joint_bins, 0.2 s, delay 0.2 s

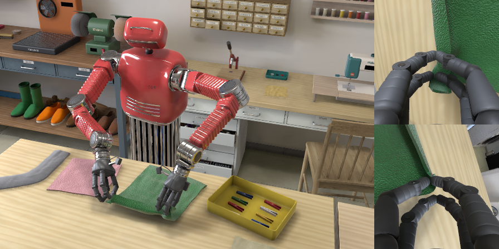R joints 76 -8 -77 57 42 -43 68, 693 236 62, 60 53 -59, 76 -14 64, 0, tips 17 -17 145, 18 -1 144, -18 4 147, -18 -5 148. L joints -55 121 38 80 119 -39 9, 642 468 66, 47 -18 -87, -88 -11 -45, 0, tips 18 4 146, 18 -5 147, -18 -12 144, -18 5 143. Torso joints 398. Camera 1613 1100 1074, -76 -43 -49, -50 87 2

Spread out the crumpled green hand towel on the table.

127 124 128 118 124 134 127 0 128 128 128 128 128 128 128 128 128 128 128 128 123 132 130 123 129 131 127 0 128 128 128 128 128 128 128 128 128 128 128 128 128
